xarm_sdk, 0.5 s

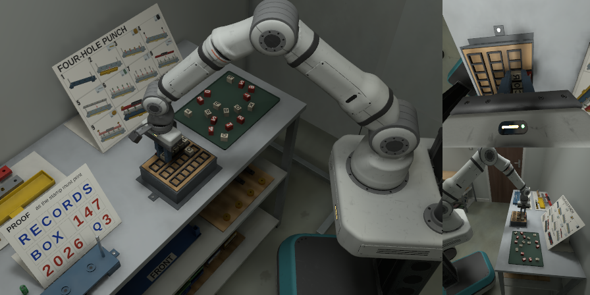R 644 -65 840, 1 0 -100, 80 -60 0, 21. Base. Camera 440 863 1948, 3 -66 -75, -100 -5 1
arm.set_servo_cartesian([644.3, -64.6, 840.3, 179.9, -0.4, 53.5])
arm.set_gripper_position(161)
base.move(0.0, 0.0, 0.0)

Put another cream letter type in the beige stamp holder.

arm.set_servo_cartesian([644.3, -64.4, 840.1, 179.9, -0.4, 53.4])
arm.set_gripper_position(277)
base.move(-0.3, 0.0, 0.0)
